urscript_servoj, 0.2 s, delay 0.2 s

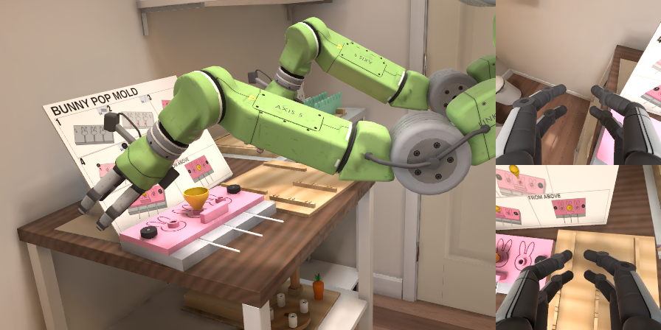R joints -21 -19 74 65 137 112 -109, 566 -42 124, 49 6 -87, 4 -100 -5, 16, tips 18 -16 147, 18 16 146, -18 16 147, -18 -16 147. L joints 20 -27 75 64 21 -76 111, 602 392 124, 70 26 -67, 35 -94 -1, 37, tips 19 26 146, 18 -26 147, -18 -26 146, -18 26 146. Torso joints 738. Base. Camera 29 862 396, 51 -81 -30, -86 -51 -7
servoj([-0.3717, -0.3248, 1.2930, 1.1361, 2.3830, 1.9461, -1.8948]) # right
rq_move(222) # right
set_thumb([0.018, -0.016, 0.147]) # right
set_index([0.018, 0.016, 0.146]) # right
set_middle([-0.018, 0.016, 0.147]) # right
set_ring([-0.018, -0.016, 0.147]) # right
servoj([0.3554, -0.4740, 1.3169, 1.1225, 0.3711, -1.3288, 1.9390]) # left
rq_move(181) # left
set_thumb([0.019, 0.026, 0.146]) # left
set_index([0.018, -0.026, 0.147]) # left
set_middle([-0.018, -0.026, 0.146]) # left
set_ring([-0.018, 0.026, 0.146]) # left
set_torso([0.738])
set_base([0.000, 0.000, 0.0000])

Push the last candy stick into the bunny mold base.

servoj([-0.1787, -0.3686, 1.1550, 1.2842, 2.6300, 1.5753, -1.9443]) # right
rq_move(223) # right
set_index([0.018, 0.016, 0.147]) # right
servoj([0.3548, -0.4739, 1.3164, 1.1224, 0.3693, -1.3281, 1.9398]) # left
rq_move(180) # left
set_thumb([0.019, 0.026, 0.147]) # left
set_index([0.018, -0.027, 0.147]) # left
set_base([0.000, 0.000, 0.0001])
